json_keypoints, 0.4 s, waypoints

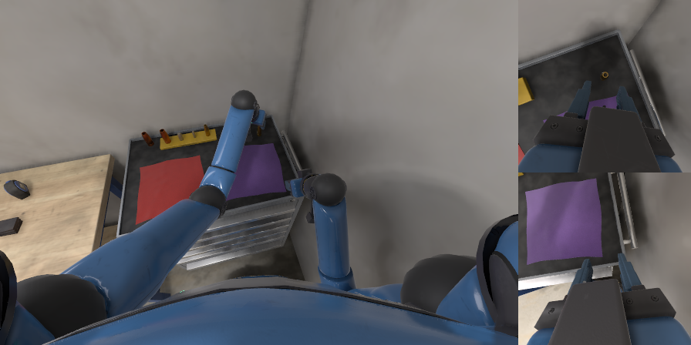R 433 -144 1069, 56 11 -82, 19 -98 0, 49. L 725 -21 1065, 49 -18 -85, -34 -94 0, 49. Base. Camera 100 -3 1657, 54 -3 -84, -5 -100 0
{"right": {"points": [366.5, -157.5, 1167.6, 426.5, -110.2, 1068.9, 439.8, -177.8, 1068.6]}, "left": {"points": [666.0, 0.5, 1168.0, 712.7, -53.2, 1065.4, 736.5, 11.5, 1065.5]}, "base": [0.0, 0.0, 0.000]}

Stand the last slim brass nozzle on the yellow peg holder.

{"right": {"points": [366.5, -157.8, 1167.6, 426.4, -110.4, 1068.8, 439.8, -178.0, 1068.6]}, "left": {"points": [676.5, -2.1, 1152.6, 723.2, -55.9, 1050.0, 746.9, 8.8, 1050.0]}}
